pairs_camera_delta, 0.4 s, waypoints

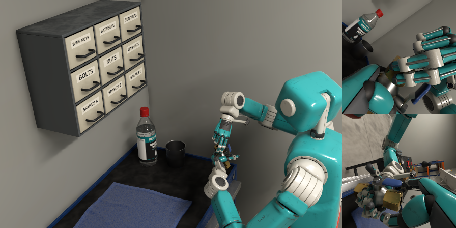R 159 111 1349, -30 87 40, -16 37 -92, 42, tips 10 5 82, 15 57 83, 4 57 82, -7 26 43, -14 26 39. L 190 117 1375, 71 -60 37, 57 18 -80, 33, tips -5 13 76, 13 -36 79, 3 -25 63, -5 -16 56, -13 -21 57. Camera 945, -4 -89 -46

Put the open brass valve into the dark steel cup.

R: position x=+0 y=+0 z=+0 rotation rx=-0.1 ry=-0.3 rz=-0.3 grip=-9 thumb thumb_x=+0 thumb_y=+6 thumb_z=+0 index index_x=+0 index_y=-4 index_z=+0 middle middle_x=+0 middle_y=-5 middle_z=+0 ring ring_x=+0 ring_y=+1 ring_z=+1 little little_x=+0 little_y=+0 little_z=+0 | L: position x=+0 y=+0 z=+0 rotation rx=-0.1 ry=+0.0 rz=+0.0 grip=-15 thumb thumb_x=-3 thumb_y=-2 thumb_z=+0 index index_x=+0 index_y=+2 index_z=+0 middle middle_x=+0 middle_y=+3 middle_z=-7 ring ring_x=+1 ring_y=+3 ring_z=-8 little little_x=+3 little_y=+3 little_z=-6
